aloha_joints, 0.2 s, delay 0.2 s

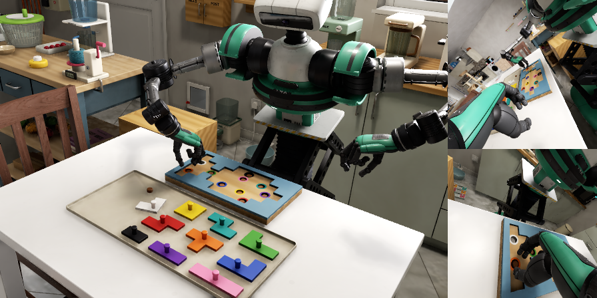R joints 74 53 -69 100 109 -99 -100, 409 -186 50, 0 -1 -100, -85 53 0, 26, tips 15 26 124, 23 67 125, 7 67 125, -9 40 65, -21 39 59. L joints 86 111 -79 121 145 -69 -83, 339 323 163, 5 -27 -96, -19 94 -27, 26, tips 15 -26 124, 23 -67 125, 6 -67 125, -10 -40 67, -21 -39 60. Torso joints 174. Base. Camera 1393 572 737, -75 -47 -46, -55 84 3
[1.494, 1.938, -1.383, 2.107, 2.536, -1.198, -1.445, 0.27, 0.015, -0.026, 0.124, 0.023, -0.067, 0.125, 0.006, -0.067, 0.125, -0.010, -0.040, 0.067, -0.021, -0.039, 0.060, 1.287, 0.920, -1.202, 1.753, 1.903, -1.728, -1.752, 0.27, 0.015, 0.026, 0.124, 0.023, 0.067, 0.125, 0.007, 0.067, 0.125, -0.009, 0.040, 0.065, -0.021, 0.039, 0.059, 0.174, 0.000, 0.000, 0.000]

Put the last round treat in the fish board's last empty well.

[1.436, 1.710, -1.276, 2.240, 2.310, -0.950, -1.069, 0.27, 0.015, -0.026, 0.124, 0.023, -0.067, 0.125, 0.006, -0.068, 0.125, -0.010, -0.040, 0.067, -0.021, -0.039, 0.060, 1.308, 1.011, -1.121, 1.786, 2.020, -1.735, -1.633, 0.27, 0.015, 0.026, 0.124, 0.023, 0.067, 0.125, 0.007, 0.067, 0.125, -0.009, 0.040, 0.066, -0.021, 0.039, 0.059, 0.174, 0.000, 0.000, 0.000]
